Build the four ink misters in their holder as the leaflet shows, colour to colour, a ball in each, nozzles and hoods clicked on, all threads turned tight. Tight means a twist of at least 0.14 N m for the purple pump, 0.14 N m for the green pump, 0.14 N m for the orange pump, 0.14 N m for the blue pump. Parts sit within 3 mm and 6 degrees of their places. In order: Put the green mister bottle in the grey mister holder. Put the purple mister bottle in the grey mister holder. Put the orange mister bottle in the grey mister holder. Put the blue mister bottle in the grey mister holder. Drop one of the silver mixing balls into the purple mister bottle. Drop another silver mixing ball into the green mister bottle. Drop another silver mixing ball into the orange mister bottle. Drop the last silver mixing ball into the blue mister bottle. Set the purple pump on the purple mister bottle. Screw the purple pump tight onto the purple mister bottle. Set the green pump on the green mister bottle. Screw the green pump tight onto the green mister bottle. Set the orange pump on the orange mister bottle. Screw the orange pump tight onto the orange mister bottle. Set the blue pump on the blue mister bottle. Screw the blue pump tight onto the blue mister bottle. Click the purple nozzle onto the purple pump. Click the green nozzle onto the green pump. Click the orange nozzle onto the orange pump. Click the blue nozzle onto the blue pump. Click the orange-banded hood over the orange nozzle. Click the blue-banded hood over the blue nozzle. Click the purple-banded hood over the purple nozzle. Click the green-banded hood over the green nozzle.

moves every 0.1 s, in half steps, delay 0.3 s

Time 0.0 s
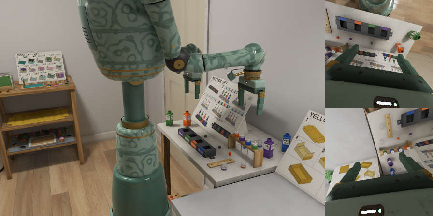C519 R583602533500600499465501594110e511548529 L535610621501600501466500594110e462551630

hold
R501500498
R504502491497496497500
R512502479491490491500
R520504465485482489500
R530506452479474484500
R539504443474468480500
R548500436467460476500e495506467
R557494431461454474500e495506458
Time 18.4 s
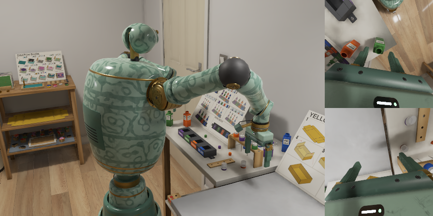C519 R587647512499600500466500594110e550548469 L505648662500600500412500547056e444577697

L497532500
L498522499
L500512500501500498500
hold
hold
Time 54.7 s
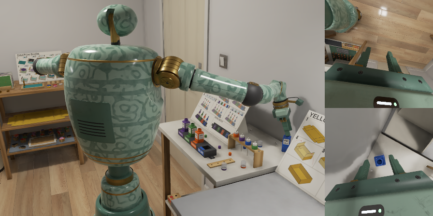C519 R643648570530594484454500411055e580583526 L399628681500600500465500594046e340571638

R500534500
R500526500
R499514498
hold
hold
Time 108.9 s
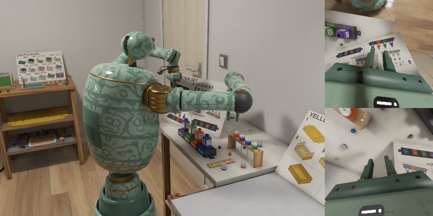C519 R591644607505599512409499542031e573591531 L511622663500600500473500596024e455563709

R573516581510532490500
R554530591512532489500
R537542590512530489500
R523554570509528489500
R512558549508524491500
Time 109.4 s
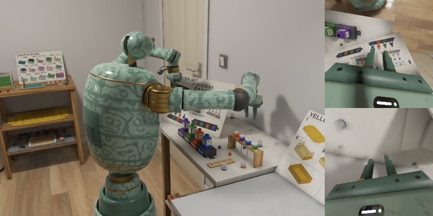C519 R616648626517597519427499568031e573595551 L512622663500600500473500596024e455563709

R502546525506516492500
R500528510504510495500
R499512502503504497500
hold
hold
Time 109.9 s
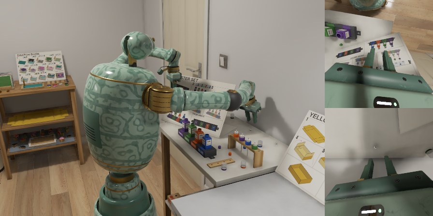C519 R620660637526594520440500580031e571601563 L512622663500600500473500596024e455563709

hold
hold
R495516491
R491534482
R494536485
R497526495
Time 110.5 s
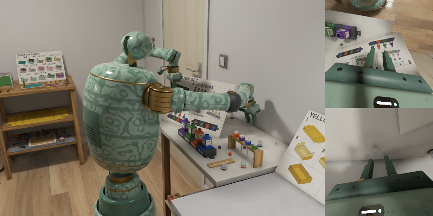C519 R619662636527594520441500581031e571602562 L511622663500600500473500596024e455563709

R498518499
R500510500
Re502494504
hold
hold
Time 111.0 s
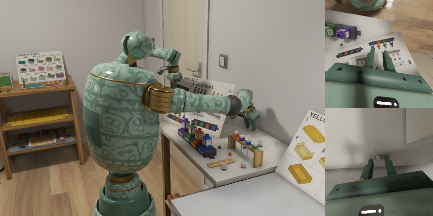C519 R619669634527594520441500581031e571606560 L511622663500600500473500596024e455563709

hold
R498500499500502500468
hold
hold
hold
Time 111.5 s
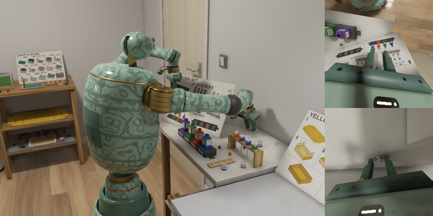C519 R619669634527594520441500581027e571605560 L511622663500600500473500596024e455563709

R500496500
R500486500
R500474497500496500500
R503462487500486500500
R504454473500472500500
R488450449500460500500
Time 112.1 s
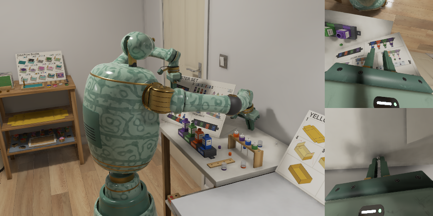C519 R619667634527594520441500581009e571603560 L511622663500600500473500596024e455563709

R463454428500450500500
R444460417500444500500
R431466417499442502500
R424470419499442502500
R421472420497442500500
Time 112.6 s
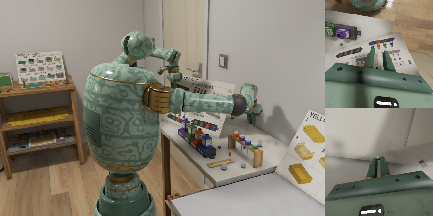C519 R612655620519594530415500553009e573600538 L511622663500600500473500596024e455563709

R420472418497440500500
R418470420499442502500
R417470421499442502500
R414470422499440502500
R412468425497440503500
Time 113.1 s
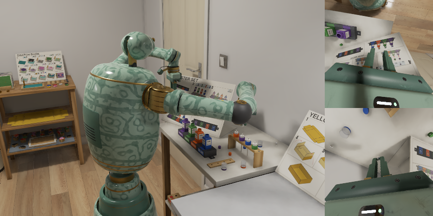C519 R592647599502594535400501502009e567597512 L511622663500600500473500596024e455563709

R409468431496440502500
R402468443497440500500
R396472459499442502500
R391482488499440502500
R392496518499442502500e525496536
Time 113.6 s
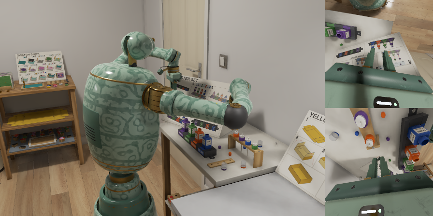C519 R571639582486594531411501455009e557593495 L511622663500600500473500596024e455563709

R408512543497444503500
R424520554499448502500
R448522545500462500500
R469520531500476500500
R484512516502488501500
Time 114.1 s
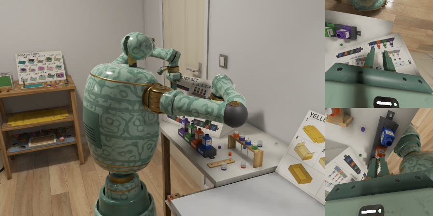C519 R545637585471594518445500416009e564593506 L511622663500600500473500596024e455563709

hold
hold
hold
hold
R497512495
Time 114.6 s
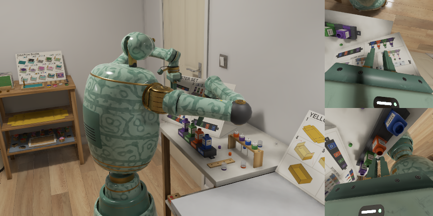C519 R539641591469594514459500409009e567595512 L511622663500600500473500596024e455563709

R492522491
R494520492
R497512497
hold
R500500500
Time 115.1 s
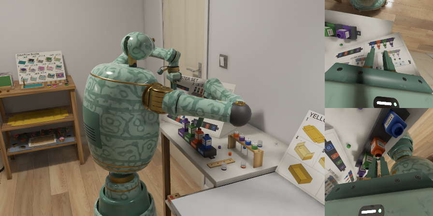C519 R538644589469594514459500409009e567597511 L511622663500600500473500596024e455563709

hold
hold
R500500500500500500522
hold
R498500499
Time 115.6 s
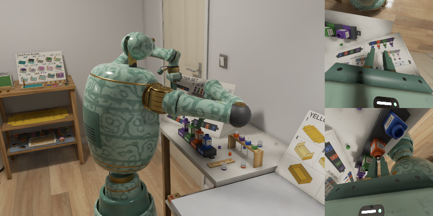C519 R538645589469594514459500409009e566597511 L511622663500600500473500596024e455563709

hold
R498498499
R498490499
R503482500500502500500
R517476501498514499500
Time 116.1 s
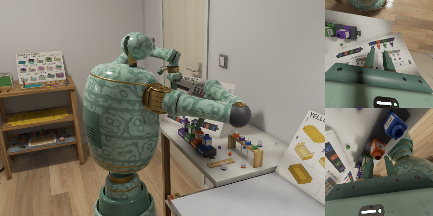C519 R538645589468594514459500409031e566597510 L511622663500600500473500596024e455563709

R537472502500530497500
R563474505500546497500
R583480506498554499500
R596488506497558497500
R599494506497560497500
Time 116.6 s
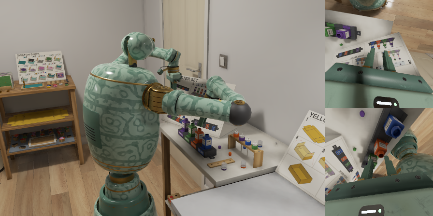C519 R548639590475594521437500422031e565594508 L511622663500600500473500596024e455563709

R597500505497560497500
R598502503495560496500
R598504503495560496500
R597506505497560497500
R598510503497562497500
